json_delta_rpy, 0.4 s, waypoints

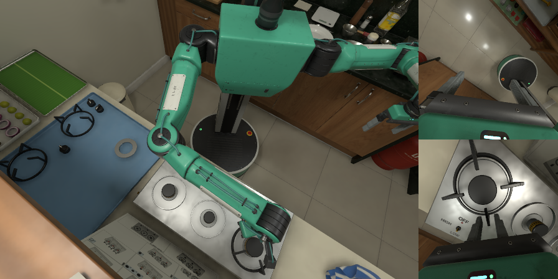R 683 1 123, 1 -1 -100, 29 -96 1, 28. L 312 505 245, 0 0 -100, 0 -100 0, 110. Base. Camera 726 -186 833, -46 4 -89, -6 100 7

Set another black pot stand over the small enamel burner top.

{"right": {"position": {"x": -37.2, "y": -52.1, "z": 40.0}, "rotation": {"roll": -0.1, "pitch": 0.0, "yaw": 0.0}}, "left": {"position": {"x": 0.1, "y": -0.7, "z": 0.4}, "rotation": {"roll": 0.2, "pitch": -0.1, "yaw": 0.0}}, "base": {"forward": -0.1, "left": 0.0, "turn_left": 0.0}}
